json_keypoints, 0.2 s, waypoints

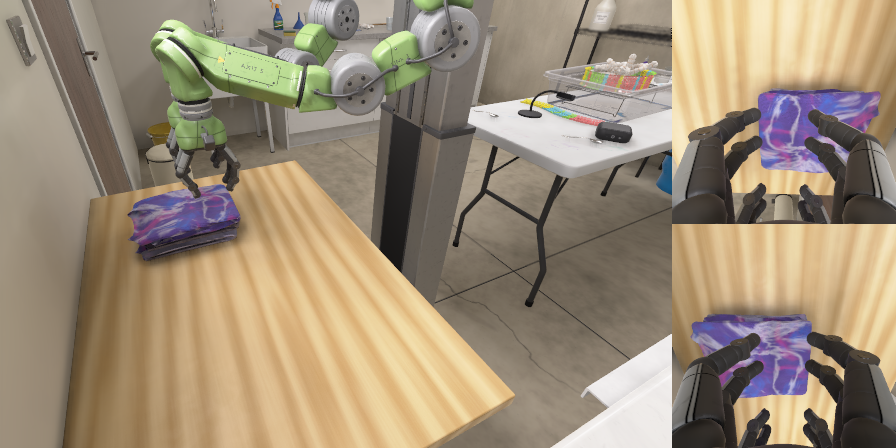R 471 -81 140, 1 0 -100, -100 -2 -1, 51, tips 19 -34 147, 18 34 147, -18 33 147, -18 -34 147. L 467 46 141, 0 0 -100, 100 2 0, 52, tips 18 34 147, 18 -34 147, -18 -34 147, -18 34 147. Base. Camera 531 786 518, -36 -74 -57, -90 43 1
{"right": {"points": [469.7, -81.2, 260.3, 506.2, -80.1, 140.6, 434.9, -81.4, 140.1], "thumb": [18.6, -33.6, 146.9], "index": [18.4, 33.7, 146.8], "middle": [-18.4, 33.3, 147.2], "ring": [-18.4, -33.5, 147.3]}, "left": {"points": [466.8, 46.5, 260.8, 502.6, 47.1, 140.7, 430.6, 45.3, 140.8], "thumb": [18.3, 34.2, 146.8], "index": [18.4, -33.8, 147.0], "middle": [-18.4, -33.9, 146.6], "ring": [-18.4, 33.7, 147.1]}, "base": [0.0, 0.0, 0.000]}

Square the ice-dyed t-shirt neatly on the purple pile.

{"right": {"points": [462.9, -83.7, 269.0, 507.8, -82.5, 150.1, 424.1, -84.0, 148.0], "thumb": [18.6, -40.2, 146.9], "index": [18.4, 39.8, 146.8], "middle": [-18.4, 40.5, 147.2], "ring": [-18.4, -39.7, 147.3]}, "left": {"points": [457.0, 47.4, 269.4, 504.3, 48.9, 151.4, 420.2, 46.8, 147.7], "thumb": [18.3, 40.4, 146.8], "index": [18.4, -39.9, 147.0], "middle": [-18.4, -40.0, 146.6], "ring": [-18.4, 39.8, 147.1]}, "base": [0.4, 0.0, 0.000]}
